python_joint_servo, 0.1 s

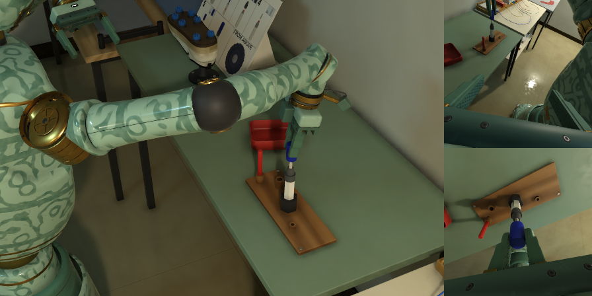R joints -43 125 41 73 155 -106 -108, 516 -454 194, -16 10 -98, -52 -85 0, 23. L joints 79 48 -42 134 -92 78 -29, 353 51 325, -6 -83 -55, -100 4 5, 110. Torso joints 252. Camera -307 -1134 1027, 53 58 -62, 73 -69 -3
right.servo_j([-0.758, 2.185, 0.718, 1.279, 2.703, -1.843, -1.892])
right.gripper.move(0.023)
left.servo_j([1.373, 0.836, -0.740, 2.341, -1.597, 1.367, -0.508])
left.gripper.move(0.110)
torso.move(0.252)

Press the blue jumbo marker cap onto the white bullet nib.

right.servo_j([-0.760, 2.180, 0.717, 1.290, 2.694, -1.832, -1.892])
right.gripper.move(0.001)
